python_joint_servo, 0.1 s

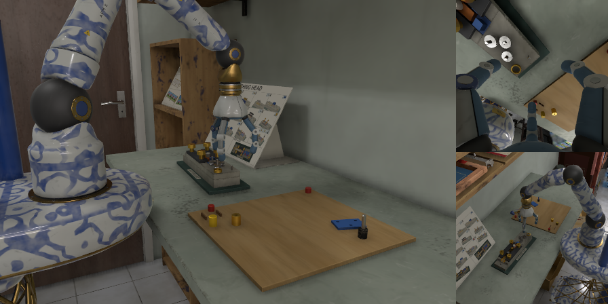R joints -39 25 -33 113 19 48 72, 467 82 119, 0 1 -100, 23 -97 -1, 109, tips 0 -64 147, 53 31 147, -53 31 147. Torso joints 588. Base. Camera 39 -784 351, 42 87 -24, 90 -44 -1
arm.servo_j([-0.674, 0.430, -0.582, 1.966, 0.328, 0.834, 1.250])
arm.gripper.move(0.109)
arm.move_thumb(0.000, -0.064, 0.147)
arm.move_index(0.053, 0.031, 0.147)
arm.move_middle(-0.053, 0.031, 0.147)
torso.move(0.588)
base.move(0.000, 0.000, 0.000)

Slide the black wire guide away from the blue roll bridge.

arm.servo_j([-0.588, 0.447, -0.598, 1.955, 0.338, 0.832, 1.189])
arm.gripper.move(0.091)
arm.move_thumb(0.000, -0.057, 0.147)
arm.move_index(0.043, 0.025, 0.147)
arm.move_middle(-0.043, 0.025, 0.147)
